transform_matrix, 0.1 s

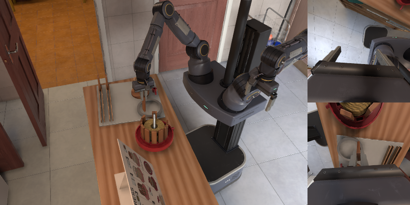R 477 -130 174, 0 0 -100, 99 -15 0, 10. L 180 360 404, 0 0 -100, 0 -100 0, 110. Base. Camera 1014 874 1233, -37 -62 -69, -85 52 0
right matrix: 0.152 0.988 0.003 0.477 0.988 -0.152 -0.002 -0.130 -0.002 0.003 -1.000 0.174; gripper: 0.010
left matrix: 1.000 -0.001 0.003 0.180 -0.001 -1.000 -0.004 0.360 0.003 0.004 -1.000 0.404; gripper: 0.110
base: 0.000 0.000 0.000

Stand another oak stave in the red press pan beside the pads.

right matrix: 0.117 0.993 0.002 0.455 0.993 -0.117 -0.002 -0.079 -0.002 0.002 -1.000 0.174; gripper: 0.000
